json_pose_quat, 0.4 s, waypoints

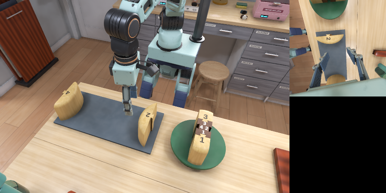R 567 18 230, 1 2 -100, 97 23 1, 72. Base. Camera 933 223 715, -62 -26 -74, -38 92 0
{"arm": {"position": [0.567, 0.018, 0.230], "rotation": [0.003, -0.619, -0.786, -0.010], "gripper": 0.072}, "base": [0.000, 0.000, 0.000]}

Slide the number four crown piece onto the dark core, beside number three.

{"arm": {"position": [0.559, -0.098, 0.219], "rotation": [0.005, -0.821, -0.571, -0.004]}}
